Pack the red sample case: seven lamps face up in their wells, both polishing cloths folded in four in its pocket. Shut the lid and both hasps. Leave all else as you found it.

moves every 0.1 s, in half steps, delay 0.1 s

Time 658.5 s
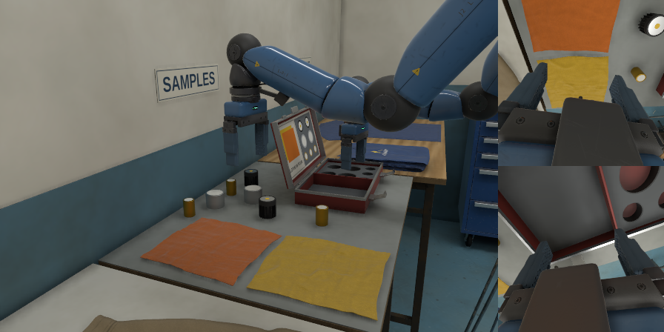C517 R579589542500600500563500578094e644536496 L498561463500600500563500578094e561525421

hold
B501500504
B504499512
B506498517
B505498513
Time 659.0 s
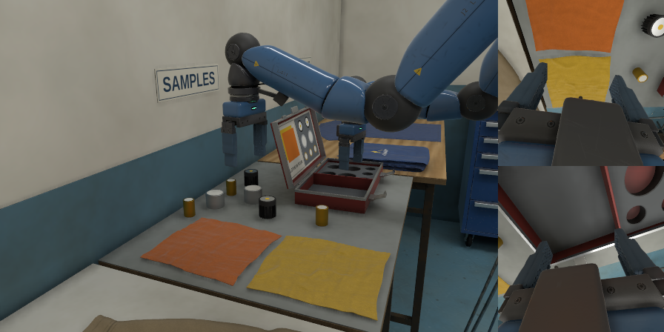C517 R575589541500600500560500580094e641536497 L496560460500600500560500580094e560525419

hold
B500500501
B500500503
B501499506
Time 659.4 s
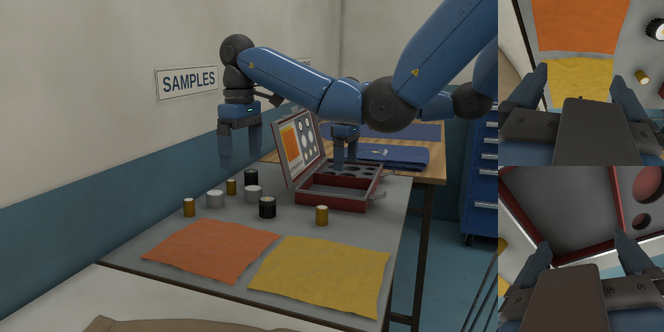C517 R573589541500600500559500581094e640536497 L495561458500600500559500581094e560525419

B502499507
B503499508
B504499510
B505499511
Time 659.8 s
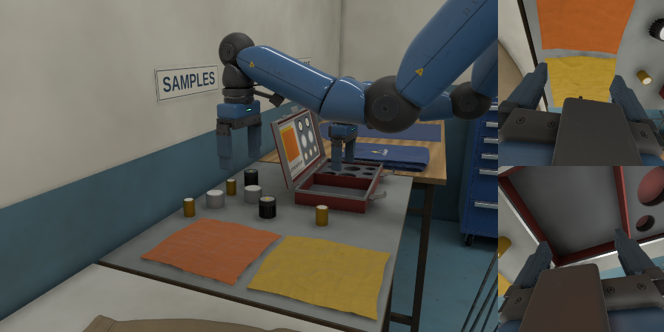C517 R569589539500600500557500582094e637536498 L493561455500600500557500582094e560525417

B505499512
R502498499 L502498499 B504498513
B504498515
B505498516
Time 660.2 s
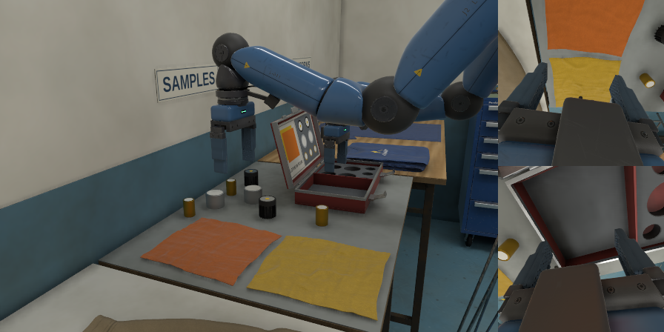C517 R563589538500600500554500584094e633536499 L491561450500600500554500584094e559525415

B506498516
B506498516
B506498517
B506498517
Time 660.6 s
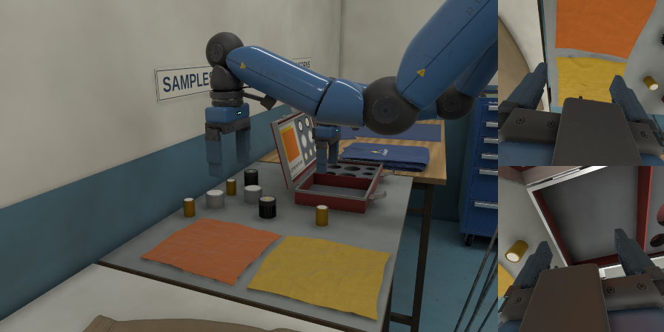C517 R556589535500600500549500587094e627536500 L488561444500600500549500587094e557525412

B506498517
B505498517
B505498517
B505498517
